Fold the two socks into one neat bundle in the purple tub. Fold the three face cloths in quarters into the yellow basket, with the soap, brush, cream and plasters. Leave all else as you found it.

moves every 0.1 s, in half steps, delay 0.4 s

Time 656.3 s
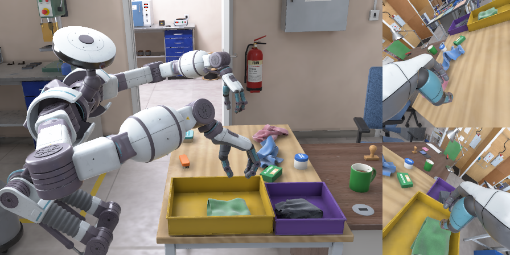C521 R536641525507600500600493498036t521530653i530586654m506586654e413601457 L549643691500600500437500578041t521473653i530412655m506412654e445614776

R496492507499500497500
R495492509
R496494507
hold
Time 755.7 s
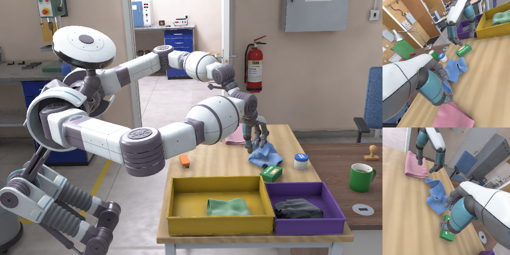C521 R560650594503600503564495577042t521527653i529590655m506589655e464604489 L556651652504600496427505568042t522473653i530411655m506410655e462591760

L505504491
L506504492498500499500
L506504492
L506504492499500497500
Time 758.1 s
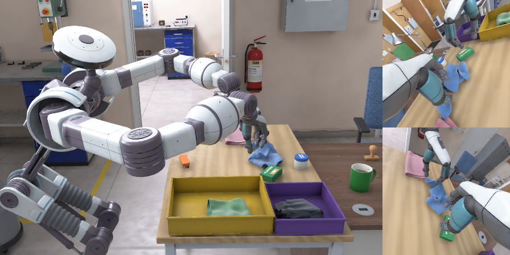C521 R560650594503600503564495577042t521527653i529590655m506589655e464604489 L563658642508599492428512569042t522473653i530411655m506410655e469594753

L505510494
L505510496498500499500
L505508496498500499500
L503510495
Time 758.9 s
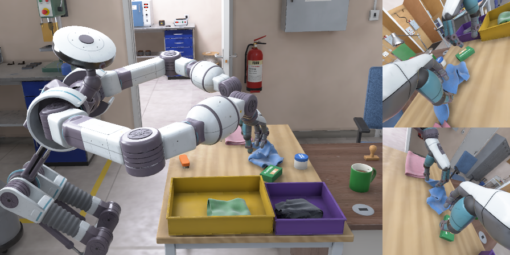C521 R560650594503600503564495577042t521527653i529590655m506589655e464604489 L565662639510599490428514568042t522473653i530411655m506410655e471597752

L502512496498500499500
L502512496
L502512496498500499500
L504512497
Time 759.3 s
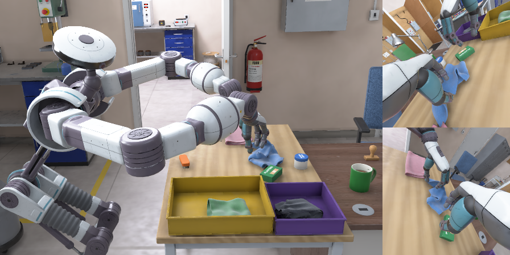C521 R560650594503600503564495577042t521527653i529590655m506589655e464604489 L566664639511599489429515568042t522473653i530411655m506410655e471598752

L503512499
L501512498499500497500
L501512498
L501512498
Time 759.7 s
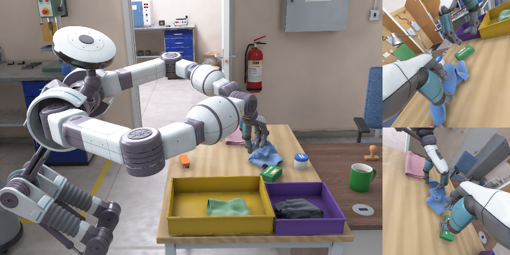C521 R560650594503600503564495577042t521527653i529590655m506589655e464604489 L566667638511599488429516568042t522473653i530411655m506410655e472599751

L501512498
L501512498
L501512498498500499500
L500512500
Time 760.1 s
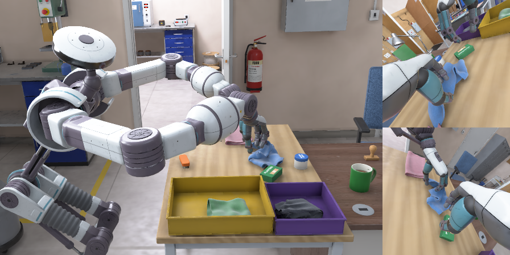C521 R560650594503600503564495577042t521527653i529590655m506589655e464604489 L566669638513598488429517568042t522473653i530411655m506410655e472601751

L500512500
L500512500e500500500
L500512500e500500500
L500510500
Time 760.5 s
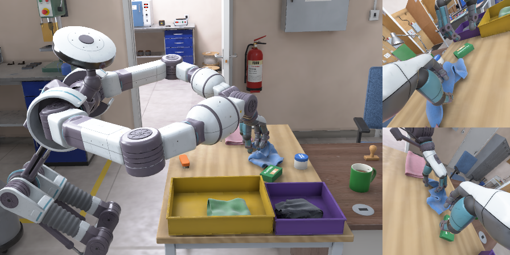C521 R560650594503600503564495577042t521527653i529590655m506589655e464604489 L566671638513598487429518568042t522473653i530411655m506410655e472602751

hold
hold
hold
hold
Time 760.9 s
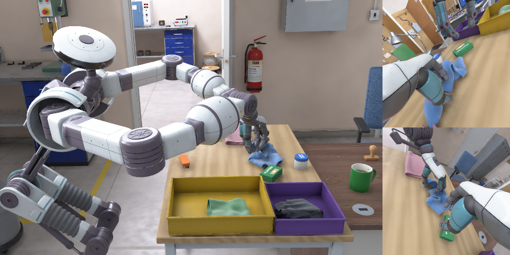C521 R560650594503600503564495577042t521527653i529590655m506589655e464604489 L566674638513598487429518568042t522473653i530411655m506410655e472603751

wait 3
L500502500
hold
L500504500
L500504500
L500504500
L500504500
L500504500
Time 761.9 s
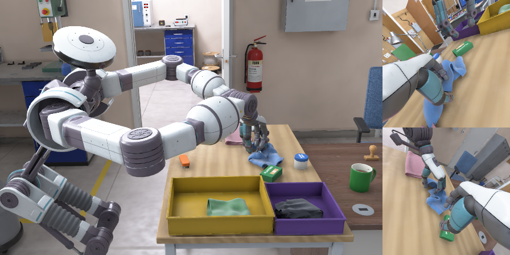C521 R560650594503600503564495577042t521527653i529590655m506589655e464604489 L566674638513598487429518568042t522473653i530411655m506410655e472603751

L500504500
L500504500
L500504500
L500504500
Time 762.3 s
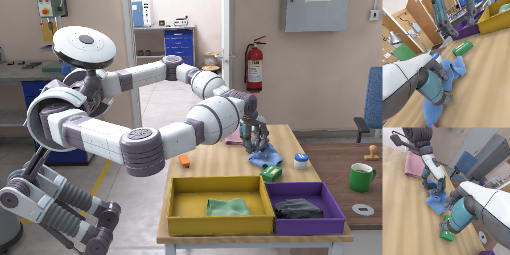C521 R560650594503600503564495577042t521527653i529590655m506589655e464604489 L566675638513598487429518568042t522473653i530411655m506410655e472604751

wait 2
Lt500496500i500502500m500502500
L501504498t500493500i500505500m500505500
Li500505500
L503504499t500495500i500505500m500505500
Lt500496500i500506500m500505500
Lt500496500i500506500m500505500
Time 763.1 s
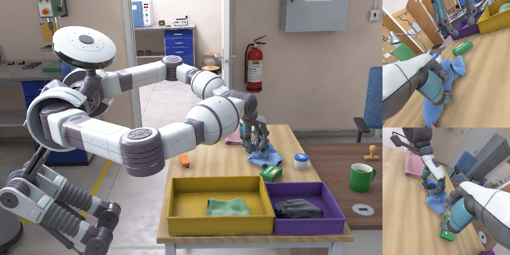C521 R560650594503600503564495577042t521527653i529590655m506589655e464604489 L566675638513598487429518568040t522472653i530412655m506411655e472604751

Lt500496500i500506500m500505500
Lt500495500i500506500m500505500
L499504502500500500500t500495500i500507500m500506500
Lt500495500i500507500m500506500
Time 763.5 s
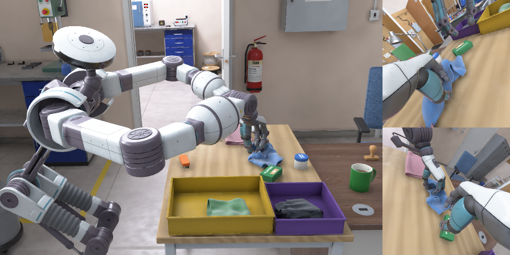C521 R560650594503600503564495577042t521527653i529590655m506589655e464604489 L567675637513598487429518568027t522465653i530418655m506417655e473604751

Lt499495500i500507500m500506500
L500504500t499495500i500508499m500506500
Lt500495500i500509499m500506500
Lt500495500i500508499m500506499
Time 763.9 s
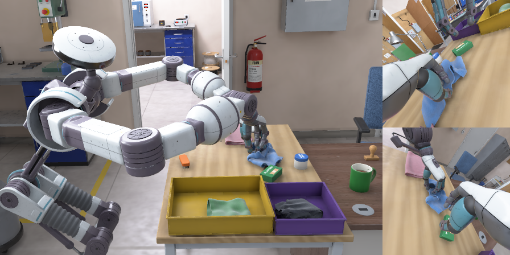C521 R560650594503600503564495577042t521527653i529590655m506589655e464604489 L567675637513598487429519568016t522460654i530424655m506422655e472604751

L499504502t500494499i500508499m500507499
Lt500493499i500503499m500507499
Lt501490497i499508497m500504498
Lt502479493i499515494m500507496
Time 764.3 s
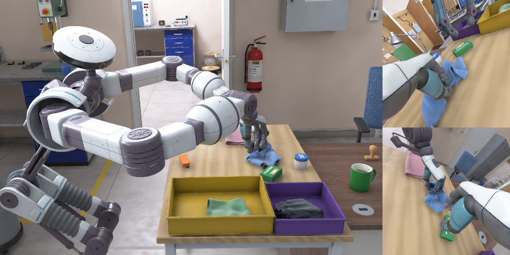C521 R560650594503600503564495577042t521527653i529590655m506589655e464604489 L567675637514598487429519568005t521455654i530431656m506428655e473604751

Lt504469488i498523491m501510495
Lt504468487i498524491m501511495
L502504501
Li494519491
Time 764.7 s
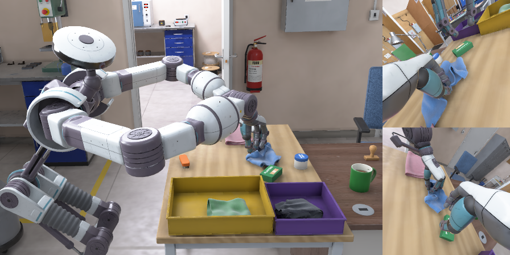C521 R560650594503600503564495577042t521527653i529590655m506589655e464604489 L567675637514598487429519568002t521454654i530433656m505430655e472604751

Lt503466487m501511495
L501504498t503466486
hold
L501504498m500511495
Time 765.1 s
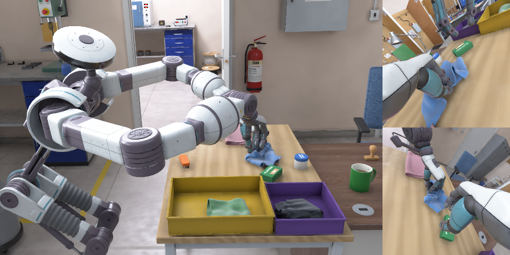C521 R560650594503600503564495577042t521527653i529590655m506589655e464604489 L567675637513598487429519568000t522455655i534439654m506431655e473604751

L503504499
L504504497
hold
L503502499
L503504499
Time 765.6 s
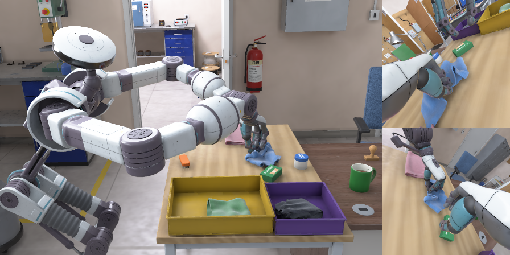C521 R560650594503600503564495577042t521527653i529590655m506589655e464604489 L567675637513598487429519568000t522456655i534439654m506432655e473604751

hold
L504504497
hold
hold
L503504499
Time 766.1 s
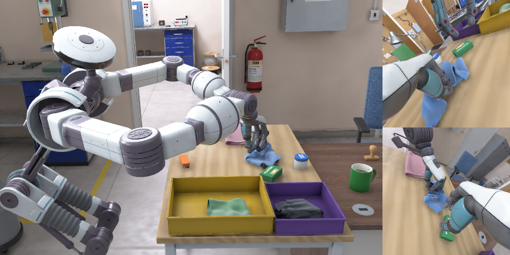C521 R560650594503600503564495577042t521527653i529590655m506589655e464604489 L567675636513598487429519568000t522456655i534439654m506432655e473604750

hold
L503504499
hold
hold
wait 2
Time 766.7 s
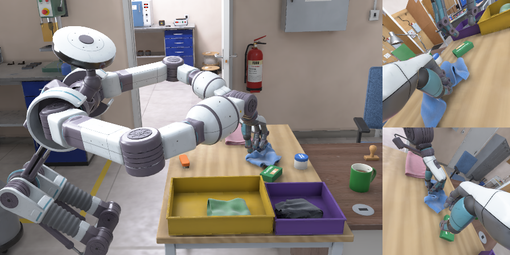C521 R560650594503600503564495577042t521527653i529590655m506589655e464604489 L568675636513598487429519568000t522456655i534439654m506432655e474604750

R495500493 L500496500
R487498486 L497486501
R480494478503502499500 L495474502502500501500
R476492472 L492464503
R470490467503502499500 L489456504504500502500
R466490469503504499500 L487452503503500504500e493472505
R464492473 L484450501e494470504
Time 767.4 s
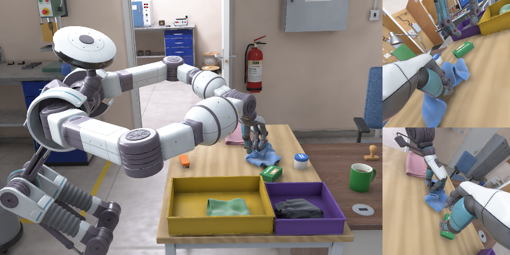C521 R558650592504600504564495577042t521527653i529590655m506589655e461605487 L567673636513598487429518568000t522456655i534439654m506432655e473603750

R467494477500504500500 L482452500501500503500e494472504
R468496479500504500500e470492476 L482454500e490472506
R470496480 L482454500503500504500e490472506
R470494480500502500500 L479452501
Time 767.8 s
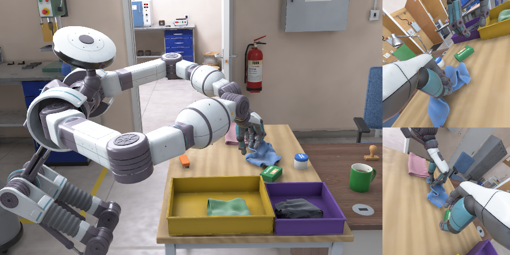C521 R551648586505600506566493575042t521527653i529590655m506589655e454605480 L565663637512599489429516568000t522456655i534439654m506432655e472598751

R470496480500504500500 L476456499
R469496482502504501500 L475458501502500501500
R470494485502504501500 L476454499502500501500
R471496485 L474456498503500504500
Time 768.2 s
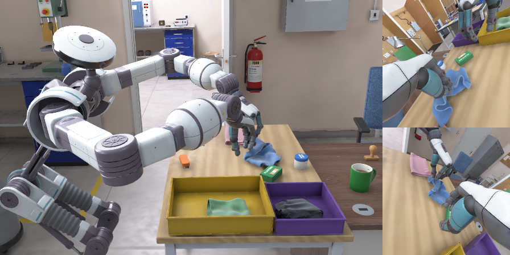C521 R544647581505600505568492573042t521527653i529590655m506589655e448603475 L560653637510599490428514568000t522456655i534439654m506432655e470593753

R472496488500504500500 L472458497e489470504
R474498489 L471458499e488474505
R473498491500504500500 L470458498501500503500e488476505
R476496494 L471460496
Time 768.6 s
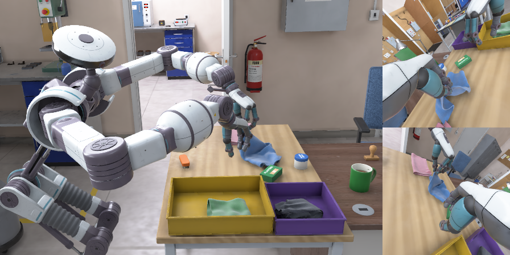C521 R538646578506600506569492571042t521527653i529590655m506589655e442604471 L555644637509599491428513568000t522456655i534439654m506432655e467589754

R478500495500502500500 L474468498
R486500497500502500500 L479476498502500501500
R491502500 L485482499
R495502502 L492490498
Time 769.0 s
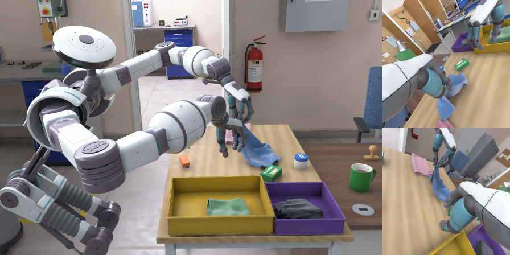C521 R533645576506600506571491570042t521527653i529590655m506589655e437604468 L549636636508599492428512568000t522456655i534439654m506432655e465584756

L498496499501500503500
hold
hold
hold
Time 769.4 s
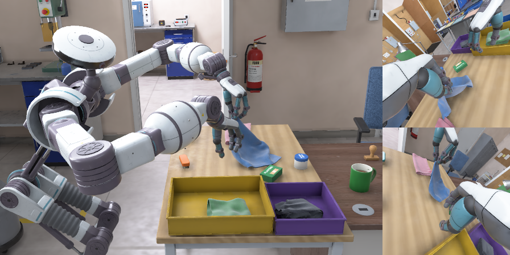C521 R531646576506600506572491569042t521527653i529590655m506589655e436604467 L546632636508599492428511568000t522456655i534439654m506432655e464582756

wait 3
L503498504
L504494506499498497500
L506490510499496497500
L507486513498496499500
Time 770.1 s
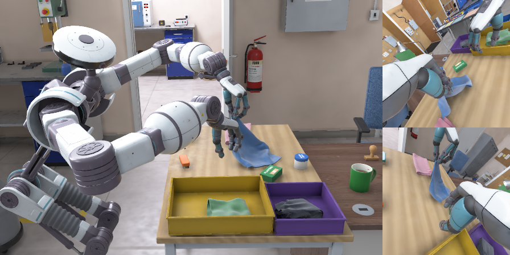C521 R531646576506600506572491569042t521527653i529590655m506589655e436604467 L546632636507599493428510568000t522456655i534439654m506432655e464582756

L510484516498494499500
L512484517498494499500
L512484517501494498500
L511482519501494498500
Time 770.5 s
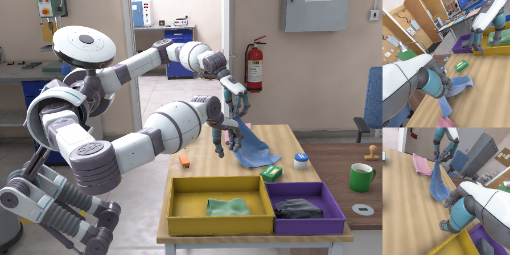C521 R531646576506600506572491569042t521527653i529590655m506589655e436604467 L547630638508599492426512567000t522456655i534439654m506432655e463582757

L511482519499494497500
L511482519498494499500e490490506
L510484516498494499500
L509484513498494499500
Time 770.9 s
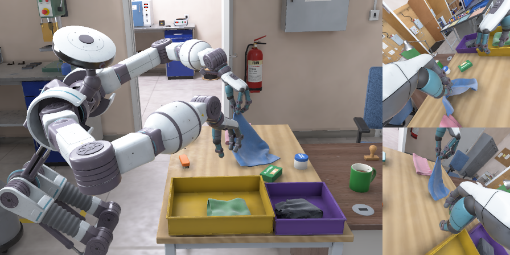C521 R531646576506600506572491569042t521527653i529590655m506589655e436604467 L550627642510599492423513563000t522456655i534439654m506432655e462581758

L506488510
L505492507501496498500
hold
hold
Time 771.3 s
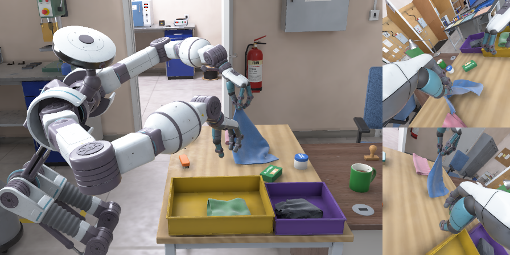C521 R531646576506600506572491569042t521527653i529590655m506589655e436604467 L552624645511599491421514560000t522456655i534439654m506432655e460580760

L500500500
hold
hold
hold
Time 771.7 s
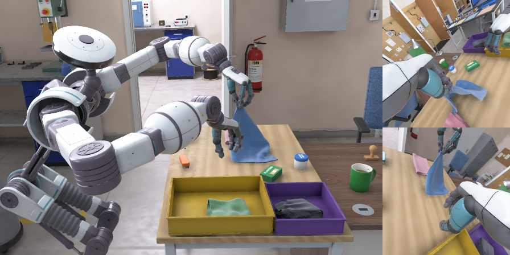C521 R531646576506600506572491569042t521527653i529590655m506589655e436604467 L552623646512599492420514559000t522456655i534439654m506432655e459579760

hold
L507500499500502500500
L514502498499504502500
L522506496499504502500
L527510496500506500500
L534510495500506500500
L536512496500508500500e517506484
L537514494500508500500
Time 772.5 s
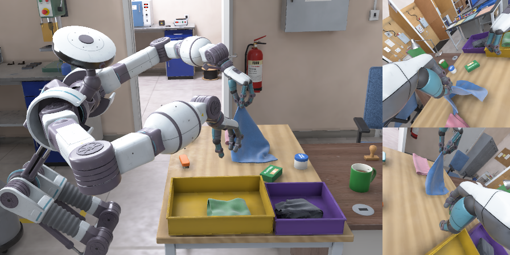C521 R531646576506600506572491569042t521527653i529590655m506589655e436604467 L556624645511599491422514561000t522456655i534439654m506432655e461580758

L537516494500508500500
L537518494500508500500
L536520496500508500500
L533520497502508501500
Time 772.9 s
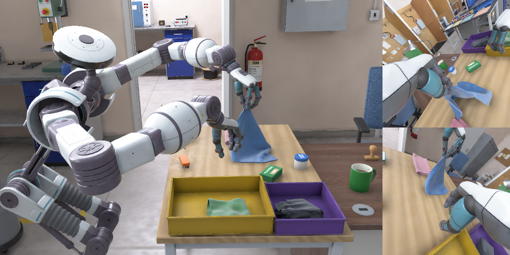C521 R531646576506600506572491569042t521527653i529590655m506589655e436604467 L563626644510599491425514565000t522456655i534439654m506432655e465582755

L533522497502510501500
L534526495502510501500e524514474
L533528497502508501500
L531526496502508501500
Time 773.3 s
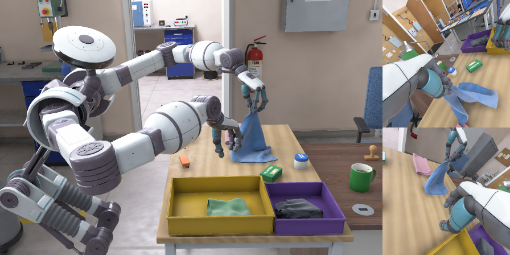C521 R531646576506600506572491569042t521527653i529590655m506589655e436604467 L570630643509599491429513569000t522456655i534439654m506432655e470586751

L529528497502510501500
L527528496502510501500
L525530495502510501500
L525532495502510501500
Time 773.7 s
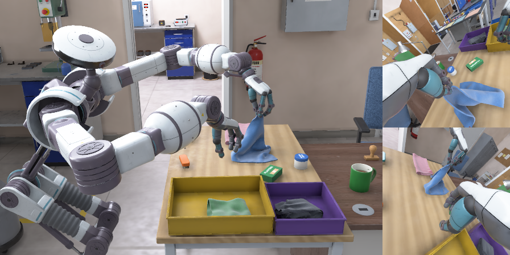C521 R531646576506600506572491569042t521527653i529590655m506589655e436604467 L577636642507599492434511574000t522456655i534439654m506432655e474589746

L525532495502510501500
L522532496504510502500
L521534497504508502500e516518477
L521534495502510501500e517516475
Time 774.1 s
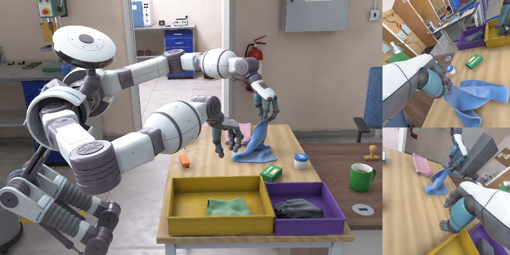C521 R531646576506600506572491569042t521527653i529590655m506589655e436604467 L582642641506600493439509579000t522456655i534439654m506432655e478594741

L521536495502510501500
L518532496502508501500
L514530498502508501500
L510524498502506501500
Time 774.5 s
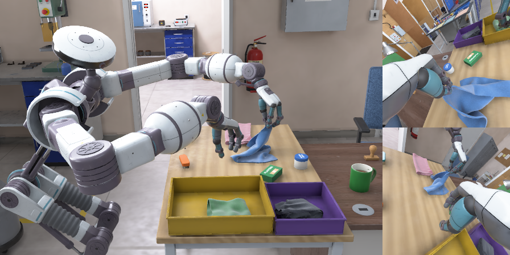C521 R531646576506600506572491569042t521527653i529590655m506589655e436604467 L586649641504600494445507583000t523456655i534439654m506432655e482599736

L507518499502504501500
L504510497
hold
hold
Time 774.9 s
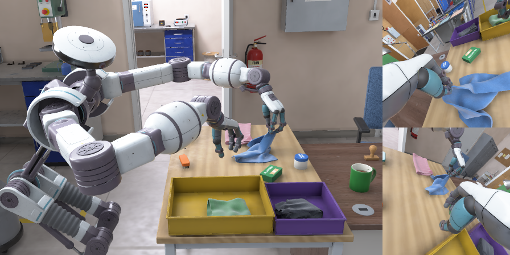C521 R531646576506600506572491569042t521527653i529590655m506589655e436604467 L589654640503600495449506586000t522452654i533442653m506434654e485603732

hold
hold
hold
hold
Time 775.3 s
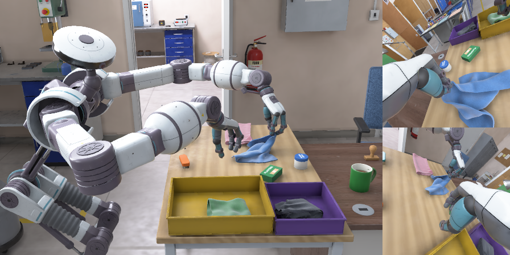C521 R531646576506600506572491569042t521527653i529590655m506589655e436604467 L589655640503600495449505586000t521451653i533444653m506434654e485604731

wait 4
R501500507500506500500
R502500514501512498500
R503500524501516498500e515490510
R504500531501520498500e519484512
R505502538501526498500e530490520
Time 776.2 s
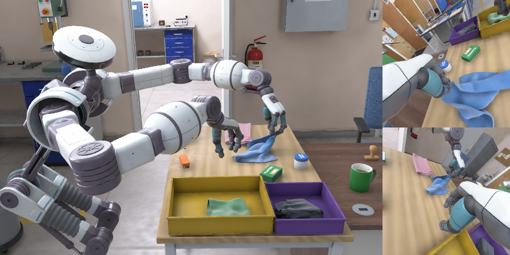C521 R531646577506600506573491568042t521527653i529590655m506589655e436604467 L589655640503600495449505586000t521451653i533444653m506434654e485604731

R506502541499530497500e536494523
R507506544499532497500e542492528
R510504543500532496500
R509508545501532498500
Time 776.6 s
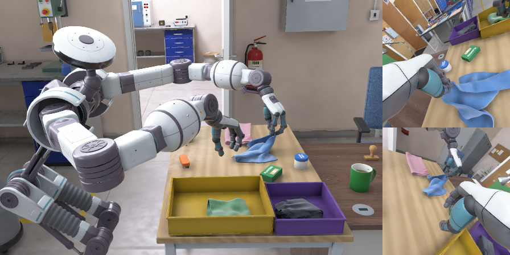C521 R532646581508600506580490559042t521527653i529590655m506589655e440602470 L589655640503600495449505586000t521451653i533444653m506434654e485603731

R509508545501532498500
R510508546500532496500
R510510546500530496500
R510512546499530497500e558494554
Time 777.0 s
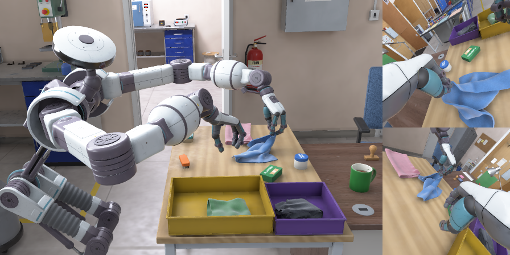C521 R533647590510599504591489540042t521527653i529590655m506589655e449601476 L589655640503600495449505586000t521451653i533444653m506434654e485604731

R511512544499532497500e558490559
R512512547499532497500
R512512547499532497500
R510516546499530497500
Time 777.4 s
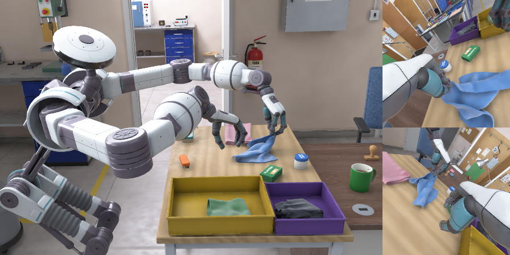C521 R536649600513599502598487516042t521527653i529590655m506589655e460601486 L589655640503600495449505586000t521451653i533444653m506434654e485604731

R513516545499530497500
R513518545499532497500e552496578
R514522548498532499500
R516530553498532499500
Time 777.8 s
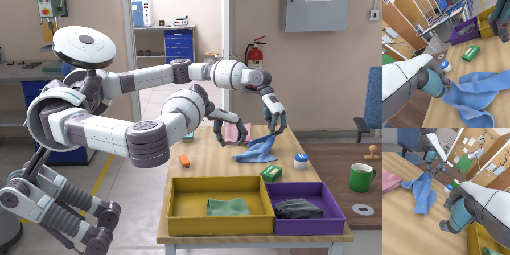C521 R538651608515599500599485496042t521527653i529590655m506589655e472601499 L589655640503600495449505586000t521451653i533444653m506434654e485604731

R518540556498532499500
R519548550497532496500
R516554539497528496500e535528581
R507556522498520499500e521526551
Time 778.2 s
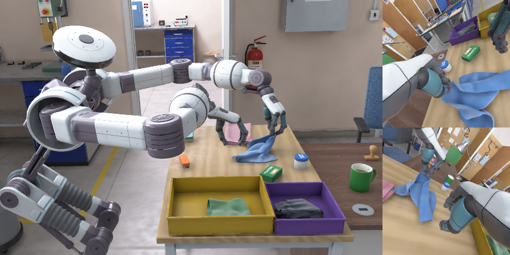C521 R541656619515599496594484471042t521527653i529590655m506589655e482602515 L589655640503600495449505586000t521451653i533444653m506434654e485603731

R504552506498510499500e511526528
R503544499500504500500e504522511
R501534498500502500500
R500518500
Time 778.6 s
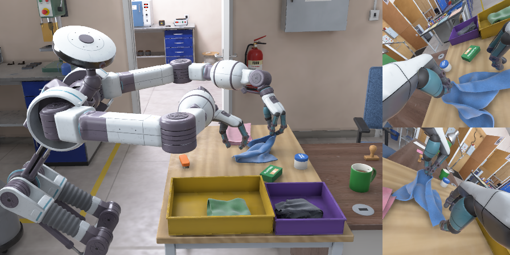C521 R544665626516598493587483454042t521527653i529590655m506589655e489608530 L589656640503600495449505586000t521451653i533444653m506434654e485604731

hold
hold
hold
R500498500500498500500
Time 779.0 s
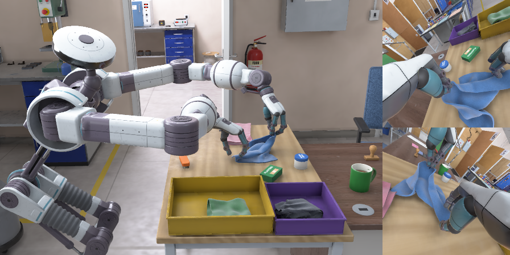C521 R545673626515598492586483451042t521527653i529590655m506589655e490611532 L589655640503600495449505586000t521451653i533444653m506434654e485603731

R500494500500496500500
R498490499500492500500
R497488501500490500500
R497490501500488500500
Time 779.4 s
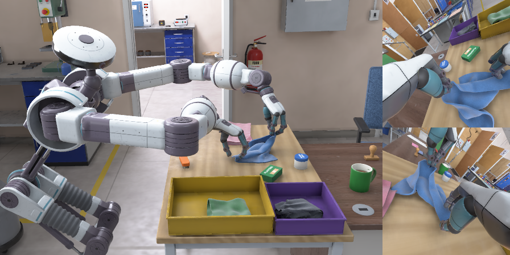C521 R544673627515598492586483452042t521527653i529590655m506589655e490611532 L589655640503600495449505586000t521451653i533444653m506434654e485603731

R499492502500486500500
R497494501500484500500
R497498501500484500500
R497502501500486500500
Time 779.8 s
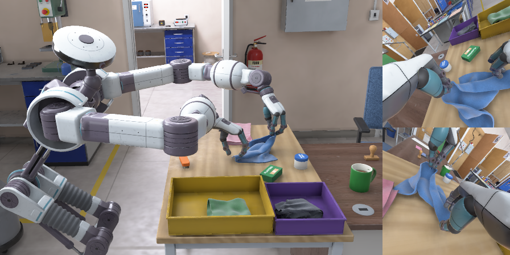C521 R544671627516598493589483458042t521527653i529590655m506589655e489610529 L589655640503600495449505586000t521451653i533444653m506434654e485603731

R497506501500486500500
R498510499500486500500e493498483
R498512499503488499500e493498483
R500510500503492499500
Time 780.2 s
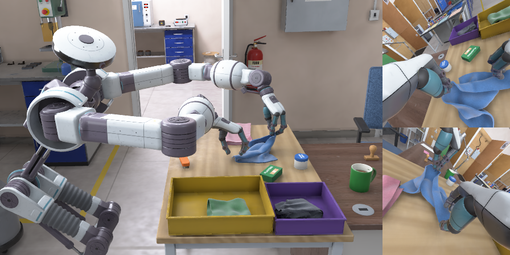C521 R544671627516598494593482468042t521527653i529590655m506589655e488609526 L589655640503600495449506586000t521451653i533444653m506434654e485603731

R499508502500494500500
R499506502
R500502500500498500500
hold
